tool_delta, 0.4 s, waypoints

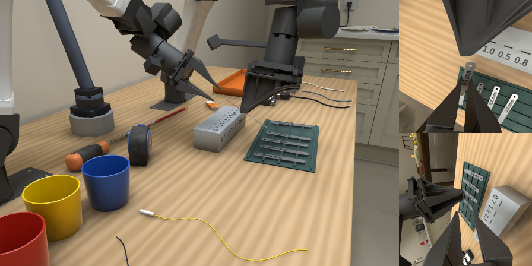R 29 169 627, 83 53 -17, -56 82 -13, 24. L 93 196 609, -20 94 -28, 32 33 89, 12. Camera 292, 0 38 92, 100 -1 0

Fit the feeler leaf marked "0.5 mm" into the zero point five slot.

R495498502 L501497500501502500490
